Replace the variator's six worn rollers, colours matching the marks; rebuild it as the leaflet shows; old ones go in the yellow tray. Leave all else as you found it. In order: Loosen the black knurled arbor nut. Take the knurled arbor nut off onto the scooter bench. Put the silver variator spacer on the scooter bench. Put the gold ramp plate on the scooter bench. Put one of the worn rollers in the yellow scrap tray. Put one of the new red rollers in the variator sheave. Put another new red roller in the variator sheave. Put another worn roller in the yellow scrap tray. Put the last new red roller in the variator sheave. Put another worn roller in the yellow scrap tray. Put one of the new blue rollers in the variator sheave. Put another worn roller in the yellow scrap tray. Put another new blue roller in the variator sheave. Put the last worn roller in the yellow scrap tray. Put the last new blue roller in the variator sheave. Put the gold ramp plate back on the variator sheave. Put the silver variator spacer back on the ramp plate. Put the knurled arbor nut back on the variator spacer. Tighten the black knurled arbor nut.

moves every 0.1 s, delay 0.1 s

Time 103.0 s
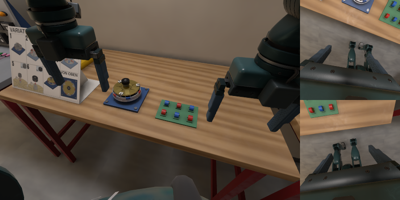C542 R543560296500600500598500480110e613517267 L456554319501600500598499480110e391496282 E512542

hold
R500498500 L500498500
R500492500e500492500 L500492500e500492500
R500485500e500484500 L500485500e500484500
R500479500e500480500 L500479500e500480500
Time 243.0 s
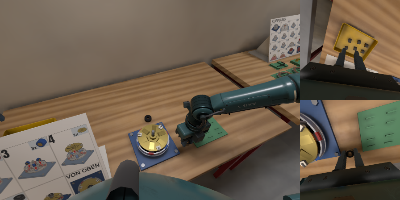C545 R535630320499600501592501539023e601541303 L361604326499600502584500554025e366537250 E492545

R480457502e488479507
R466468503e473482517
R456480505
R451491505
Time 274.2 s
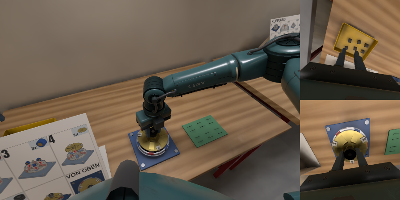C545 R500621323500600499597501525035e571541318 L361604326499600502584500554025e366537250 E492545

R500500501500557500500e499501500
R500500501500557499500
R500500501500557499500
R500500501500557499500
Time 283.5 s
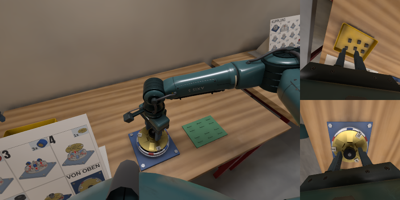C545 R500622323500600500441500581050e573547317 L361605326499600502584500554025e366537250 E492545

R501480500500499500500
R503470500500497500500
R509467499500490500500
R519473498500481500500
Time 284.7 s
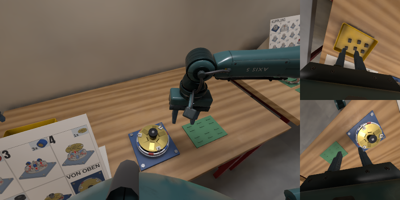C545 R528599321499600500400499493050e602535303 L361605326499600502584500554025e366537250 E492545

R524493497499475500500
R517495498499482500500
R509498499500489500500
R503499500
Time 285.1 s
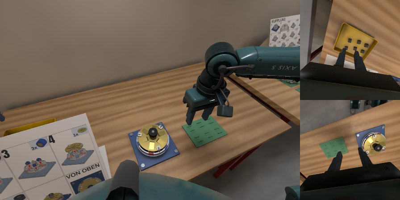C545 R536596320499600500406499465050e608535297 L361604326499600502584500554025e366537250 E492545

hold
hold
hold
hold
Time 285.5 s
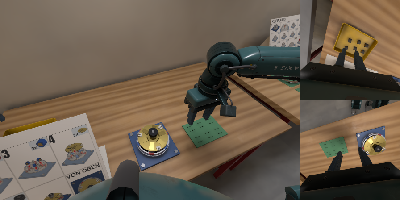C545 R536596320499600500407499464050e608535297 L361604326499600502584500554025e366537250 E492545

hold
hold
hold
hold
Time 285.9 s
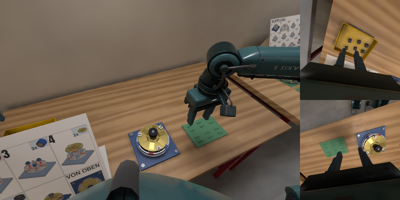C545 R536596320499600500407499465050e608535297 L361604326499600502584500554025e366537250 E492545

done
